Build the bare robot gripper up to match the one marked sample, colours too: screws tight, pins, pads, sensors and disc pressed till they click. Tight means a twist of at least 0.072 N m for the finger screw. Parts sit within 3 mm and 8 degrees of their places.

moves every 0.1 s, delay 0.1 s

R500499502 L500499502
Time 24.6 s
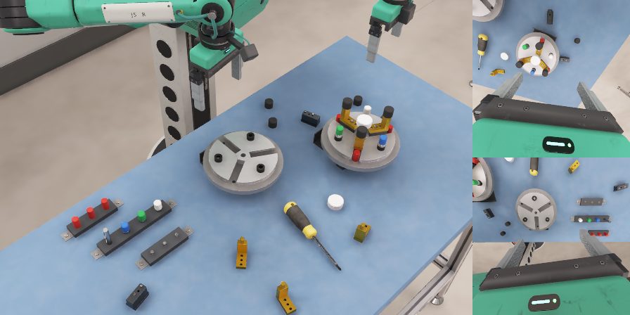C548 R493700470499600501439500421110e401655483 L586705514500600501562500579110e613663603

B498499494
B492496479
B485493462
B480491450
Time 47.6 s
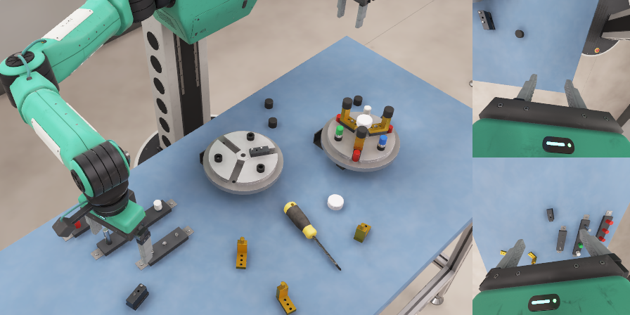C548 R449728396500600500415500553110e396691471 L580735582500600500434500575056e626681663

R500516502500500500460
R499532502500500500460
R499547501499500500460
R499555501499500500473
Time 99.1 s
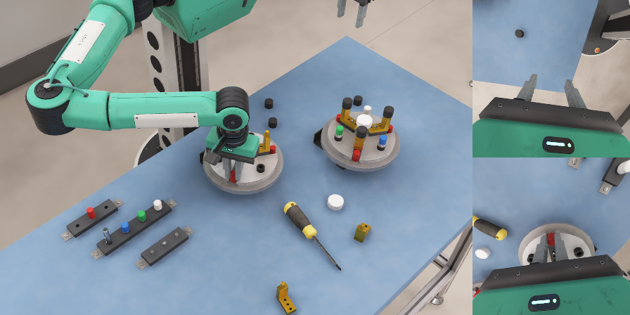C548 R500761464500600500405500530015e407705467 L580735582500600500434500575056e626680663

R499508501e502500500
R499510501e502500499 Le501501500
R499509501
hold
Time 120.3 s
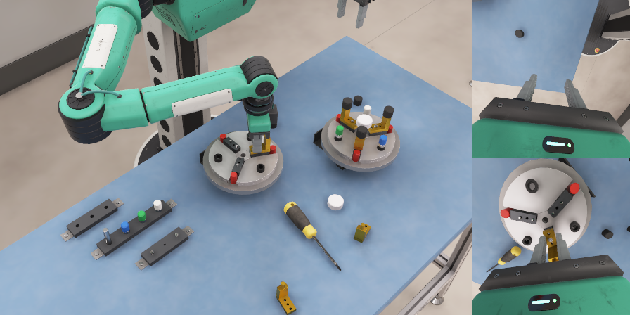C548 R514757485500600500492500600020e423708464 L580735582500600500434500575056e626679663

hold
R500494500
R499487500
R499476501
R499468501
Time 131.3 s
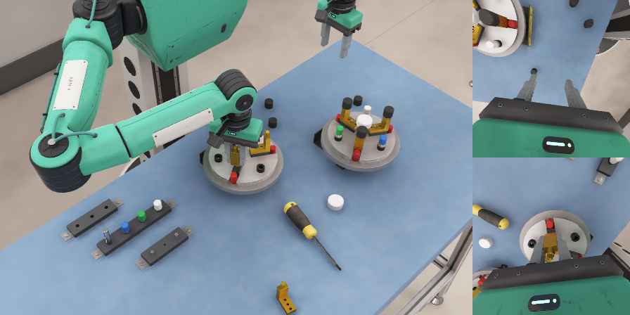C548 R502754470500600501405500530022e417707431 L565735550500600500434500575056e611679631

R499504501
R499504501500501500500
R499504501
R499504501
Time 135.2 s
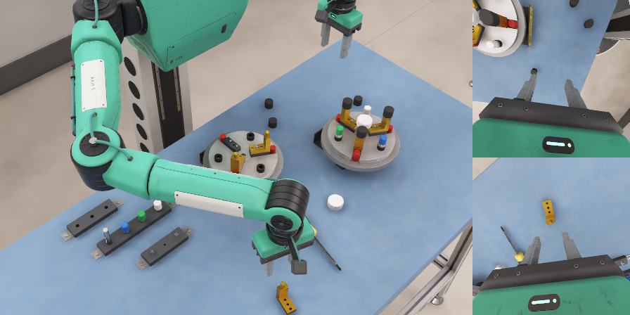C548 R526760399500600501410501457044e438707432 L565735550500600500434500575056e611679631

R503505488499496500500
R501502495
hold
hold
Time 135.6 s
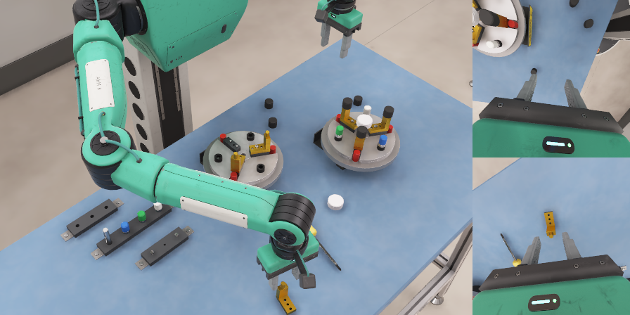C548 R527762396500600501411501454044e441707433 L565735550500600500434500575056e611679631

hold
R499505501
R500512501
R500522501
R500528500
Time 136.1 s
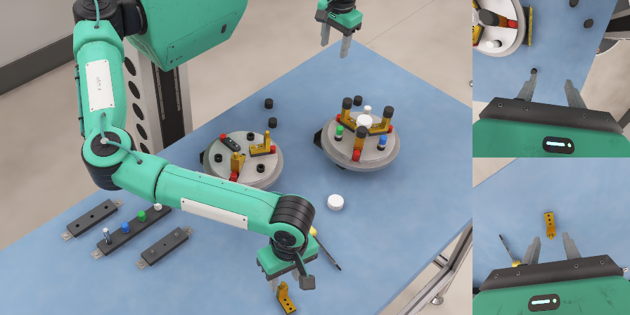C548 R527764396500600501411500454044e441709433 L565735550500600500434500575056e611679631

R499529500
R499526501
R499519501
R499511501
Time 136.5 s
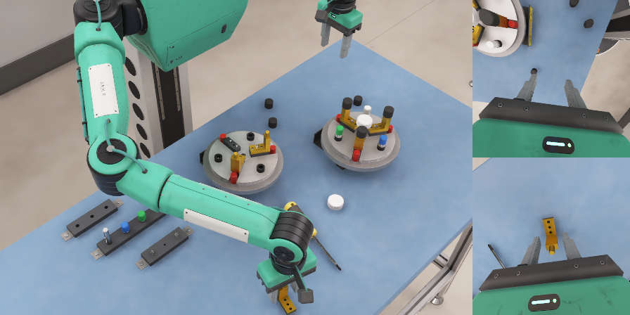C548 R527778396500600501411500454044e442715434 L565735550500600500434500575056e611679631

R499504501
hold
hold
R499499500500500500460
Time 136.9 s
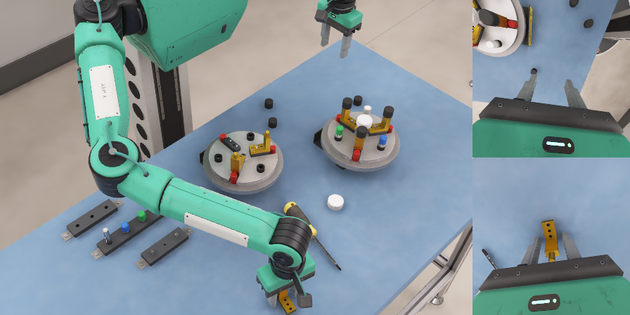C548 R527780396500600501411500454044e442716434 L565735550500600500434500575056e611679631

R499499500500500500460
R500499501500500500467
hold
hold
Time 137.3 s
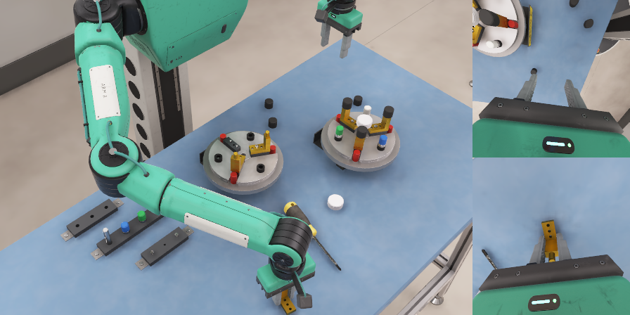C548 R527780396500600501411500454022e442716434 L565735550500600500434500575056e611679631

hold
R499492501
R499483503
R501474515500499500500
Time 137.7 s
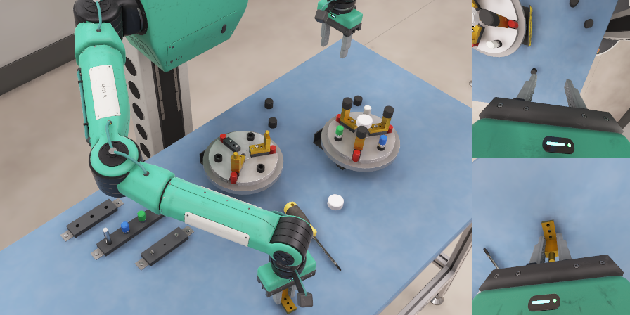C548 R527777396500600501411500454022e442714434 L565735550500600500434500575056e611679631

R503468529500498500500
R506467543500497500500
R507470554500496500500
R508473559500496500500
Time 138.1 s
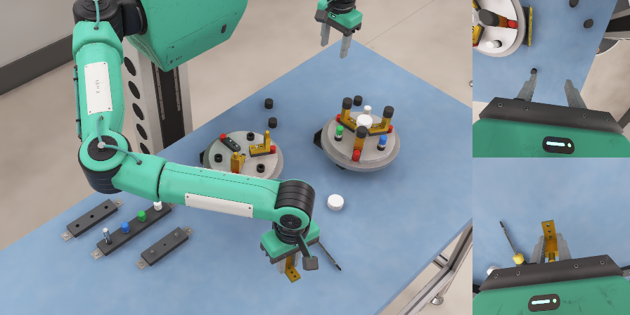C548 R529765410500600500413500451022e439710433 L565735550500600500434500575056e611679631

R507475560501496500500e504491500
R503477561501496500500e505490500
R498479563501496500500
R491482563501496500500
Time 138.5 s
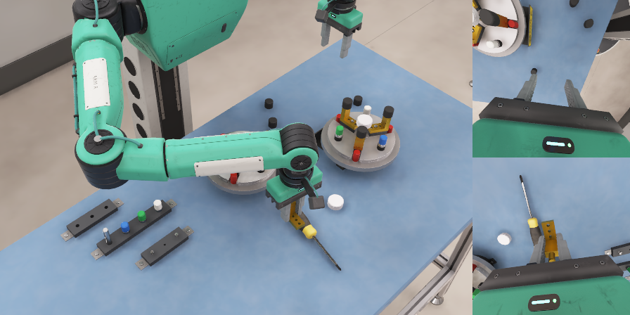C548 R531754440500600500416500445022e438706432 L566735550500600500434500575056e611679631

R484484562501495500500
R475488559501495501500
R467491556501495501500
R461494552501496500500
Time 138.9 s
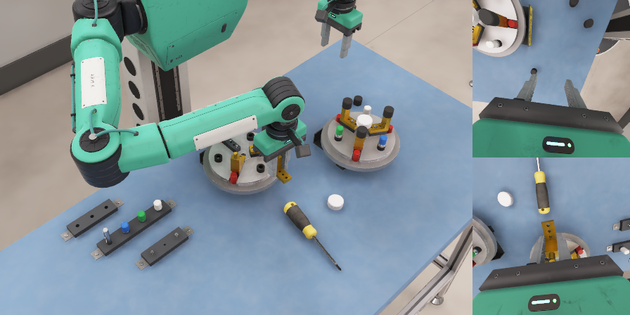C548 R524749462500600500420500440022e437705432 L566735550500600500434500575056e611679631

R457497550501496500500
R457501546501496501500
R460504542501496501500
R467507534501497501500e492503499
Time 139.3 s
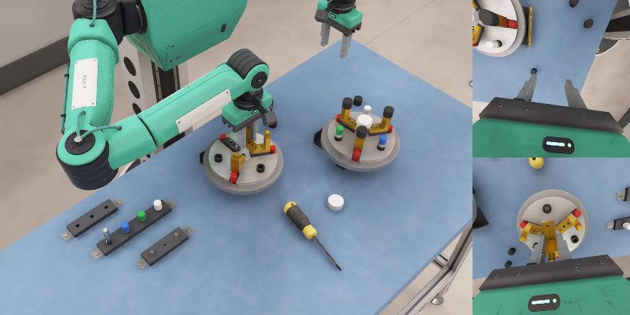C548 R504749485500600500425500434022e429706431 L565735550500600500434500575056e611679631

R475510526501498500500
R485510516
R492509508500499500500
R497505503
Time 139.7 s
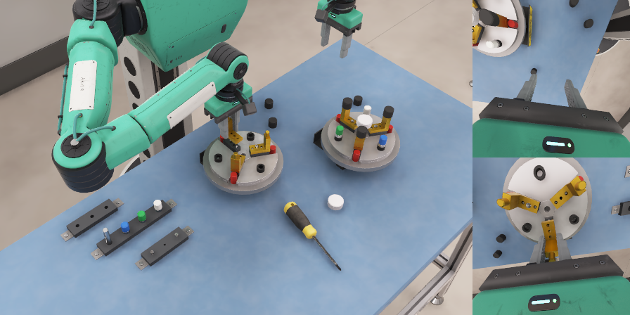C548 R497754493500600501426501433022e427708431 L565735550500600500434500575056e611679631

R499501501
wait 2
R499500501
R500502500
R500504500
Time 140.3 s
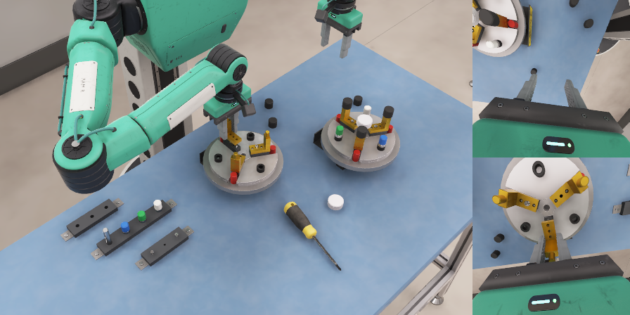C548 R497754493500600501426501433022e428709431 L565735550500600500434500575056e611679631

R500504500
R499504500
R499505500
R499505501
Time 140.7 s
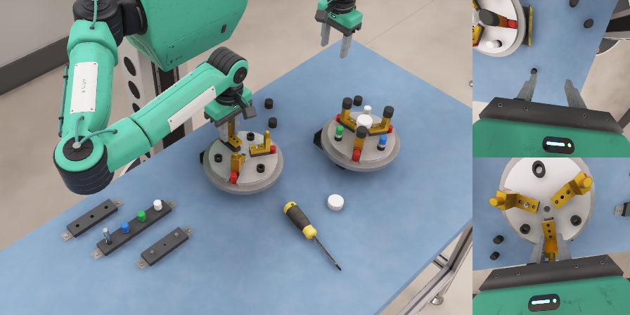C548 R497756493500600501426501433022e427710431 L565735550500600500434500575056e611679631

R499505501
R499504501
R499504500
R499503500
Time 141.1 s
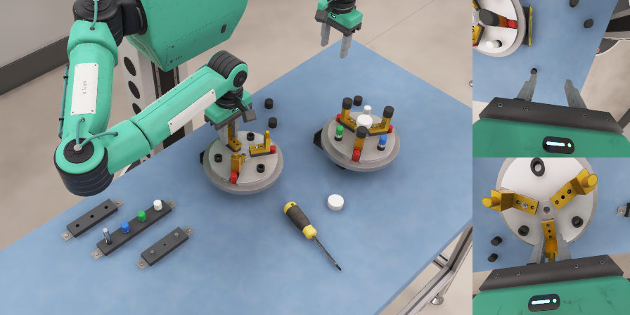C548 R497759493500600501426501433022e427711431 L565735550500600500434500575056e611679631

hold
hold
R499501501
R499500501500500500512
hold
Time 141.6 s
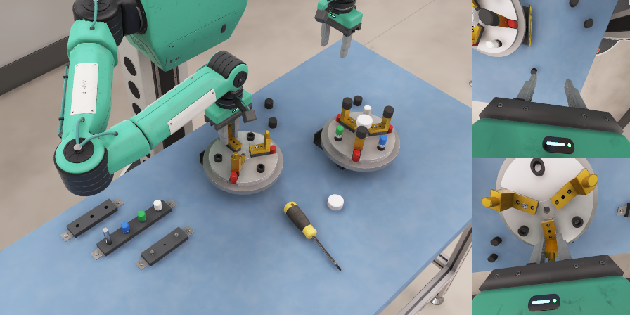C548 R497759493500600501426500433022e427711431 L565735550500600500434500575056e611680631

hold
hold
R499497501
R499491501
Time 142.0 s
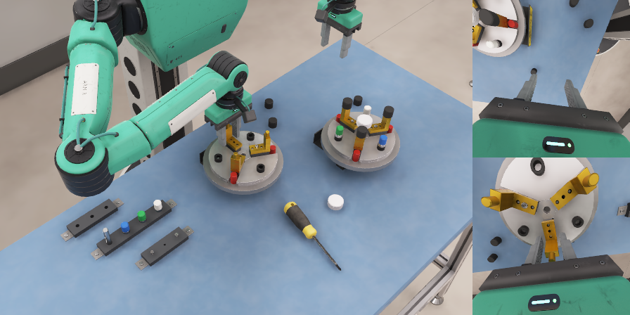C548 R497759493500600501426501433034e427711431 L565735550500600500434500575056e611679631

R499482500
R499468500
R498458499
R493462489500505500500
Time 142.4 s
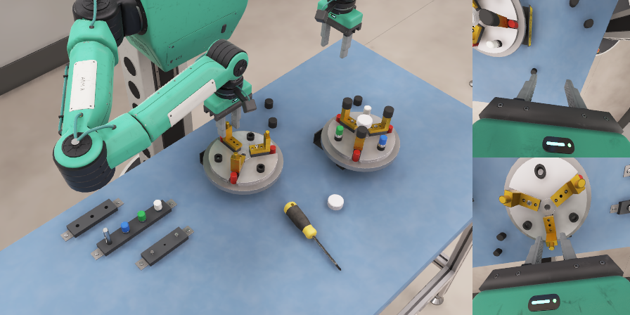C548 R497746493500600501426501433034e428704431 L566735550500600500434500575056e611679631

R487476476500512500500
R479498461500518500500e451496500
R473517450500522500492
R471528447500524500500
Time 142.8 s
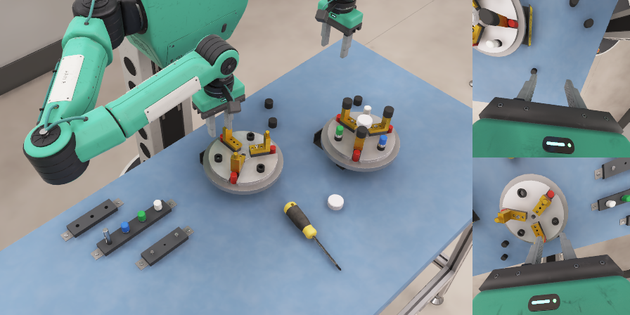C548 R491742480500600501414501449033e416701430 L566735550500600500434500575056e611679631

R472531446500525500500
R473532448500524500500
R473533449499524500500
R475532452499522500500
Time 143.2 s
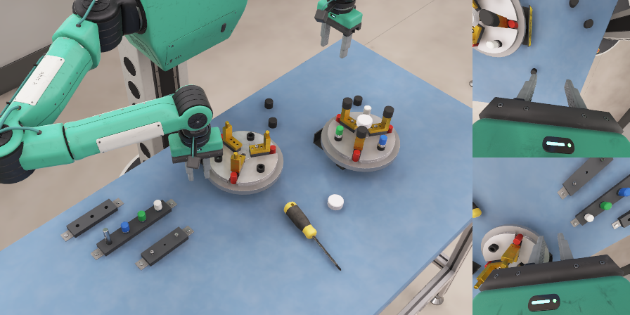C548 R479756457500600502401501484026e390706435 L565735550500600500434500575056e611679631

R477530456499520500500
R481525463499517500500
R485519472499513500500
R490513482499509500500
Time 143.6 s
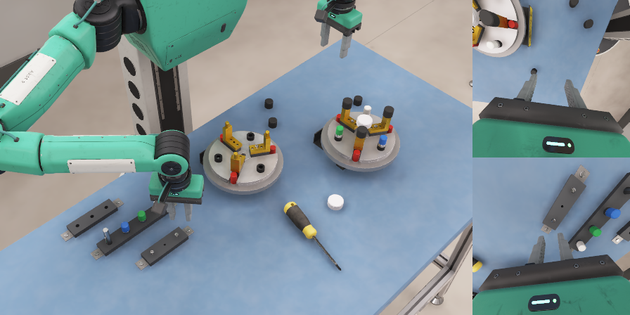C548 R469770437500600501401500514026e376708442 L565735549500600500434500575056e611679631

R495507490499506500500
R498502496
hold
hold
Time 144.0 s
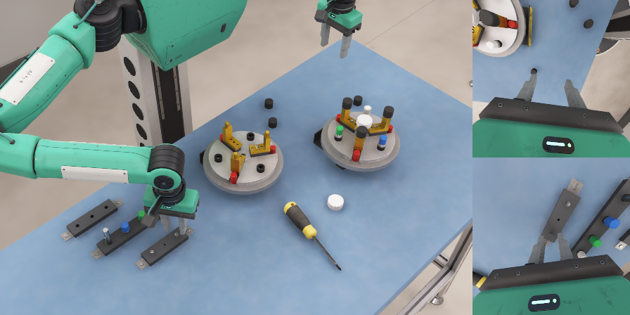C548 R467772434500600500402500519026e374709442 L565735550500600500434500575056e611679630

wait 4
R500499501
hold
R500499501
hold
R500500501
R500506501
R499511501
R499512501
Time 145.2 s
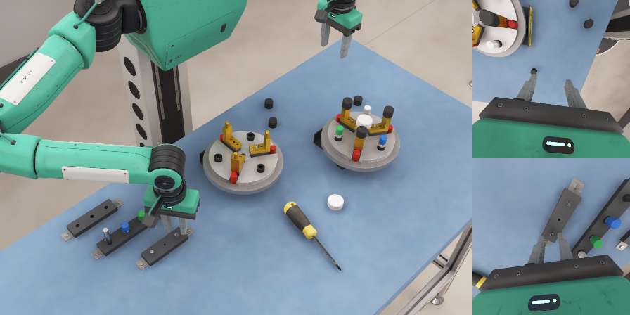C548 R467773434500600500402500519026e375709442 L565735550500600500434500575056e611679630

R499511501
hold
R500501501
Re503497498
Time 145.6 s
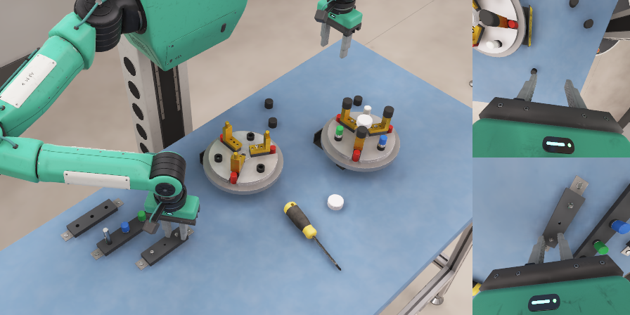C548 R467777434500600500402500519026e375710442 L565735550500600500434500575056e611679630

R500499501500500500474
hold
hold
hold
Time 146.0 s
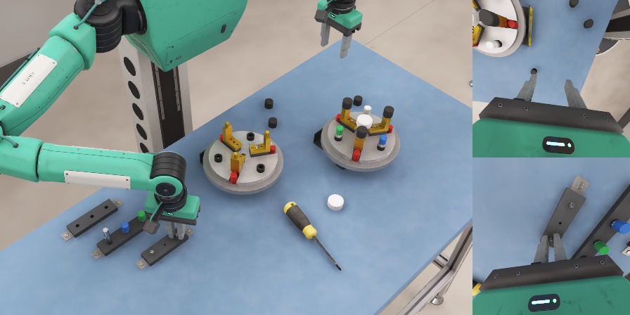C548 R467777434500600500402500519008e375709442 L565735550500600500434500575056e611679631

hold
hold
R499492501
R500482502
R506468508
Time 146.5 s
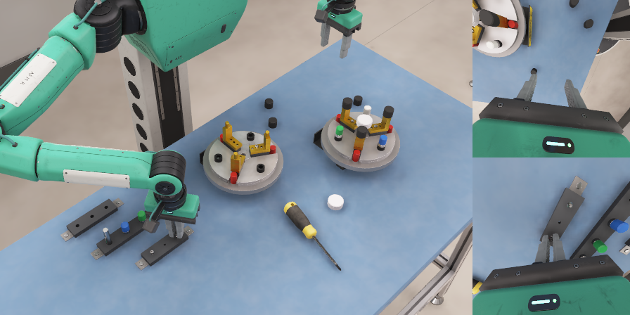C548 R467775434500600500402500519008e375709442 L565735549500600500434500575056e611679631

R513458516500501501500
R522452525500503501500
R529452533500503500500
R533455538501503500500
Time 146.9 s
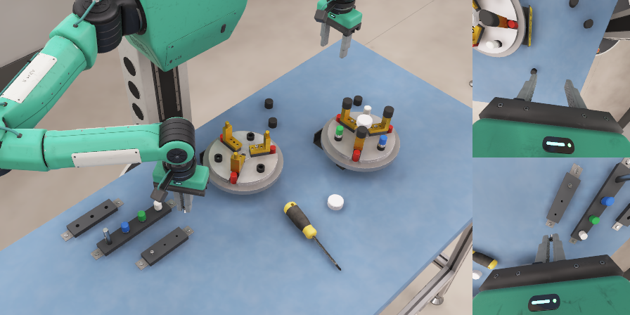C548 R475757442500600500402500522008e380706439 L565735550500600500434500575056e611679631

R535460541501504500500e548487484
R538465544500504500500
R540472546500504500500
R539486545501503500500
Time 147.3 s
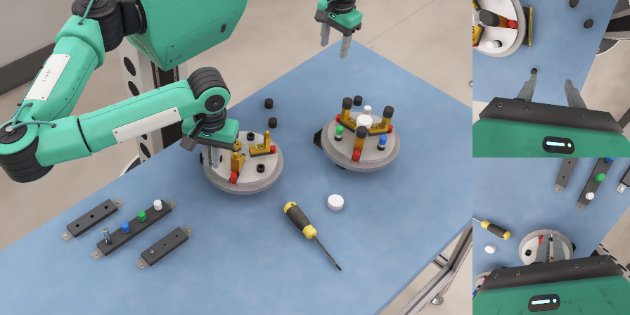C548 R491741460500600500404500527008e400701432 L565735550500600500434500575056e611679630

R534499540501503499500
R522516526
R509527512500501499500
R501524504
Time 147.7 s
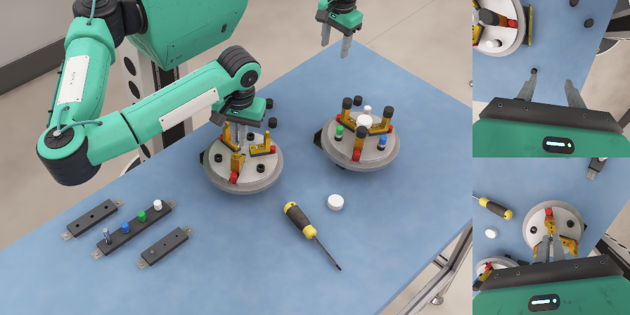C548 R503743474500600501405499531008e422702430 L566735550500600500434500575056e611679630

R499515501
R499507500
R499502500
hold
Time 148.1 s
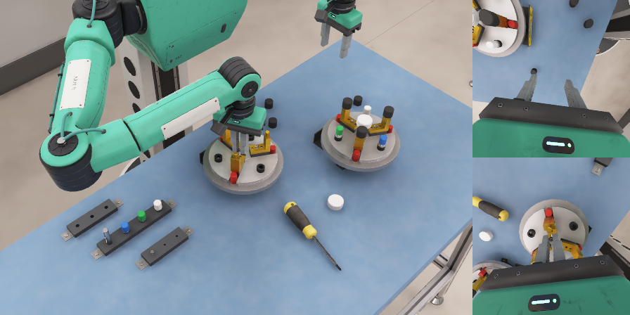C548 R504749475500600501405500531008e422706431 L565735550500600500434500575056e611679631

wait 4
R498500500
hold
hold
hold
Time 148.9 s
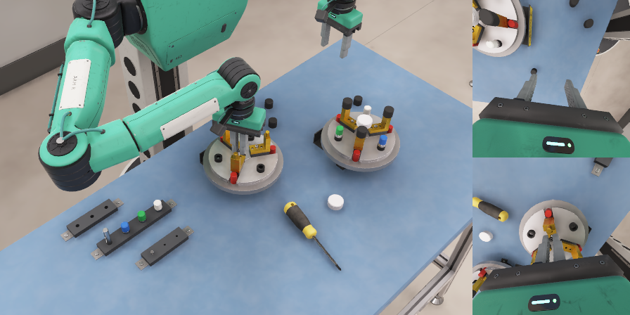C548 R503749474500600501405500531008e422706431 L565735550500600500434500575056e611679631

R499503500
R499507500
R499508500
R499506501
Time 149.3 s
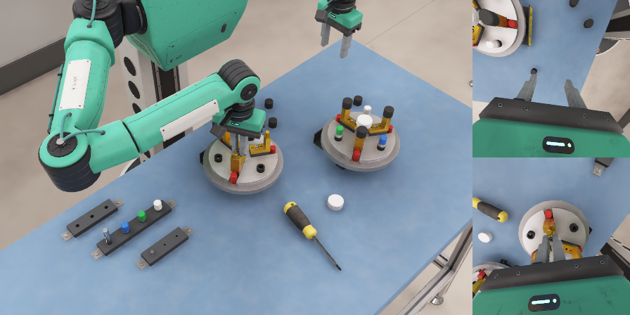C548 R503751474500600501405500531008e422707431 L565735550500600500434500575056e611679631

R499504501
R499503501
R499503500
R499503500
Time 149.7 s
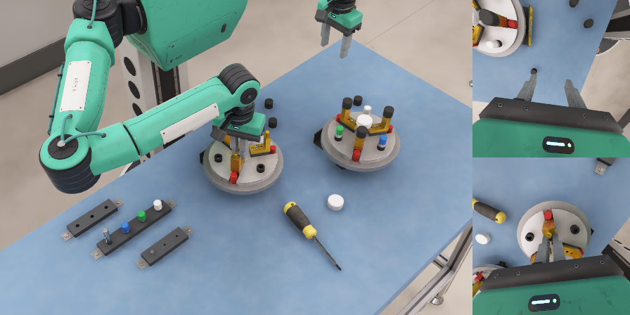C548 R503754474500600501405500531008e421708431 L565735550500600500434500575056e611679631

hold
hold
hold
R500500501
R500502501
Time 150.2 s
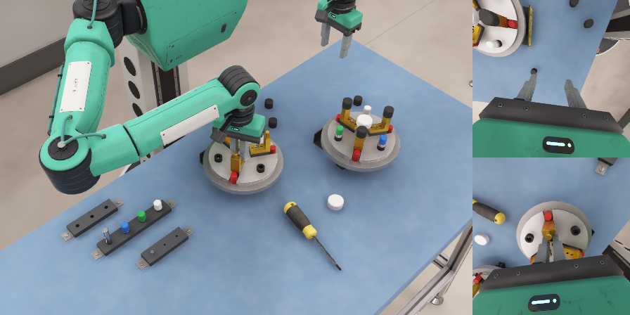C548 R503754474500600501405500531008e421709431 L565735550500600500434500575056e611679631

R499503501
R499504500
R499504500
R499503501
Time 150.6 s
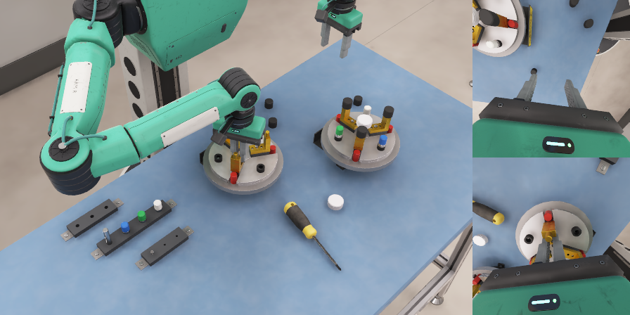C548 R503756474500600501405500531008e421710431 L565735550500600500434500575056e611679631

R499502501
hold
hold
hold
R499499500500500500512
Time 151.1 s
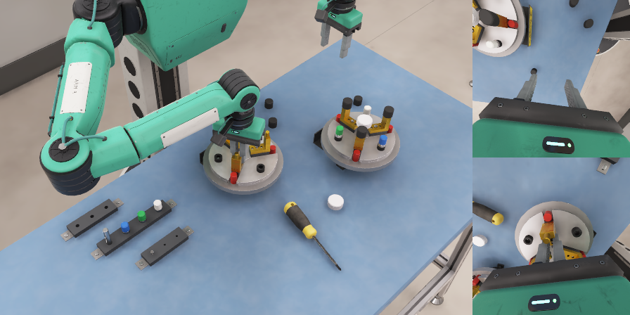C548 R503757474500600501405500531008e421710431 L565735550500600500434500575056e611679631

Re501498500
hold
R499499501
R499498501
